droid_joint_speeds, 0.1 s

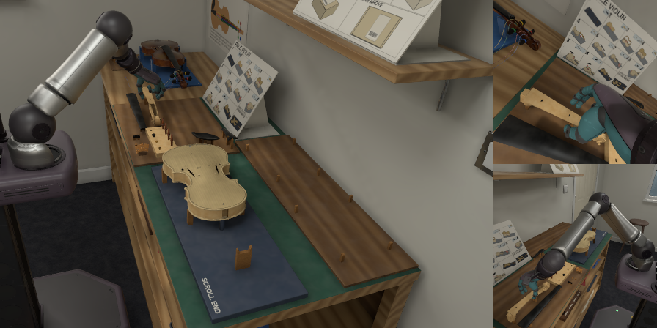R joints -24 50 51 85 -84 62 107, 464 455 88, 1 11 -99, 100 -5 0, 44, tips 15 17 124, 23 76 125, 6 76 125, -10 40 66, -21 39 60. Torso joints 626. Base. Camera 169 -1175 775, 36 78 -52, 92 -37 8

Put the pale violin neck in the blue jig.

[0.00, 0.05, 0.02, 0.01, -0.06, 0.01, 0.05, 0.54, 0.000, 0.000, 0.000, 0.000, 0.000, 0.000, 0.000, 0.000, 0.000, 0.000, 0.000, 0.000, 0.000, 0.000, 0.000, 0.000, 0.000, 0.000, 0.00]
